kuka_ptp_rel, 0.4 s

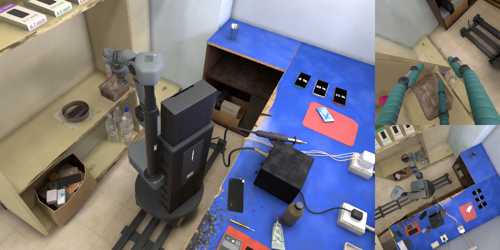R joints 2 -10 0 114 -60 76 -105, 530 -129 710, 19 -54 -82, -95 -31 -1, 76. Torso joints 349. Base. Camera -676 608 1835, 46 -49 -74, -67 -74 7

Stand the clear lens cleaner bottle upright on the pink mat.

PTP_REL {A1 -5.00, A2 -0.27, A3 6.05, A4 -2.24, A5 -7.67, A6 1.74, A7 8.25}
